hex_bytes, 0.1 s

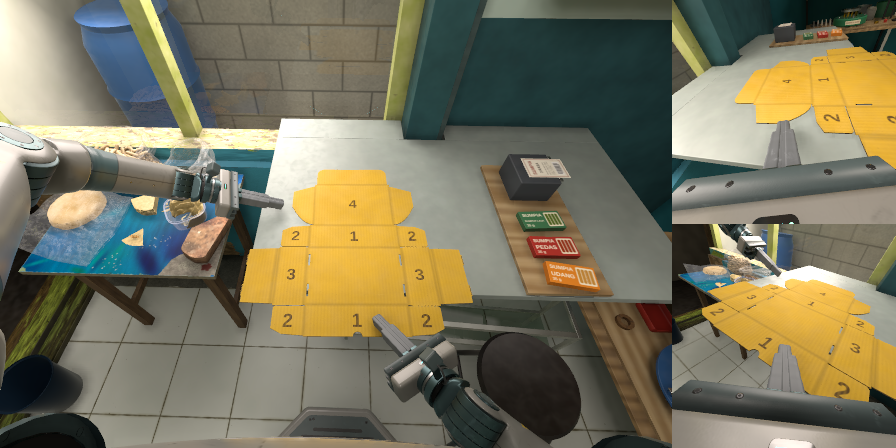R 96 685 240, -43 50 75, 87 0 50, 0. L -162 674 574, 85 50 18, 20 0 -98, 0. Base. Head 2 53. Camera 704, 0 80 60, 100 0 0

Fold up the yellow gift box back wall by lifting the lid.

7AE81185B800800800FFF800800800800800800FFF800800800800800
